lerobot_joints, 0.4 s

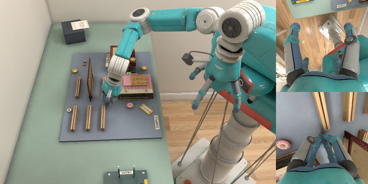R joints 23 69 -31 110 56 -84 135, 424 -441 29, 19 -15 -97, -14 -98 12, 0, tips 0 -5 124, 8 0 124, 0 6 124, -7 0 123. L joints 117 25 -64 83 -64 103 -1, 352 -35 397, 0 0 -100, 0 -100 0, 126, tips 0 73 123, 73 0 123, 0 -73 123, -73 0 123. Torso joints 443. Base. Camera 797 151 883, -45 -48 -75, -76 65 3
{"right_j1.pos": 23.0, "right_j2.pos": 68.5, "right_j3.pos": -31.0, "right_j4.pos": 110.1, "right_j5.pos": 55.6, "right_j6.pos": -84.3, "right_j7.pos": 134.9, "right_grip.pos": 0, "right_thumb_x.pos": 0.0, "right_thumb_y.pos": -4.9, "right_thumb_z.pos": 123.7, "right_index_x.pos": 7.7, "right_index_y.pos": 0.0, "right_index_z.pos": 124.2, "right_middle_x.pos": 0.0, "right_middle_y.pos": 6.2, "right_middle_z.pos": 123.7, "right_ring_x.pos": -7.1, "right_ring_y.pos": 0.0, "right_ring_z.pos": 123.2, "left_j1.pos": 117.4, "left_j2.pos": 24.7, "left_j3.pos": -63.9, "left_j4.pos": 82.6, "left_j5.pos": -63.9, "left_j6.pos": 102.7, "left_j7.pos": -1.2, "left_grip.pos": 100, "left_thumb_x.pos": 0.0, "left_thumb_y.pos": 72.7, "left_thumb_z.pos": 123.1, "left_index_x.pos": 72.8, "left_index_y.pos": 0.0, "left_index_z.pos": 123.1, "left_middle_x.pos": 0.0, "left_middle_y.pos": -72.8, "left_middle_z.pos": 123.1, "left_ring_x.pos": -72.8, "left_ring_y.pos": 0.0, "left_ring_z.pos": 123.1, "t1.pos": 443.0, "forward.pos": 0.0, "left.pos": 0.0, "turn_left.pos": 0.0}

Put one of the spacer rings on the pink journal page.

{"right_j1.pos": 24.9, "right_j2.pos": 71.1, "right_j3.pos": -30.1, "right_j4.pos": 110.7, "right_j5.pos": 61.5, "right_j6.pos": -85.4, "right_j7.pos": 125.0, "right_grip.pos": 19, "right_thumb_x.pos": 0.0, "right_thumb_y.pos": -20.6, "right_thumb_z.pos": 123.6, "right_index_x.pos": 21.0, "right_index_y.pos": 0.0, "right_index_z.pos": 123.1, "right_middle_x.pos": 0.0, "right_middle_y.pos": 21.4, "right_middle_z.pos": 123.4, "right_ring_x.pos": -21.1, "right_ring_y.pos": 0.0, "right_ring_z.pos": 123.5, "left_j1.pos": 117.4, "left_j2.pos": 24.7, "left_j3.pos": -63.9, "left_j4.pos": 82.5, "left_j5.pos": -63.9, "left_j6.pos": 102.7, "left_j7.pos": -1.3, "left_grip.pos": 100, "left_thumb_x.pos": 0.0, "left_thumb_y.pos": 72.7, "left_thumb_z.pos": 123.1, "left_index_x.pos": 72.8, "left_index_y.pos": 0.0, "left_index_z.pos": 123.1, "left_middle_x.pos": 0.0, "left_middle_y.pos": -72.8, "left_middle_z.pos": 123.1, "left_ring_x.pos": -72.8, "left_ring_y.pos": 0.0, "left_ring_z.pos": 123.1, "t1.pos": 443.0, "forward.pos": -0.1, "left.pos": 0.0, "turn_left.pos": 0.0}
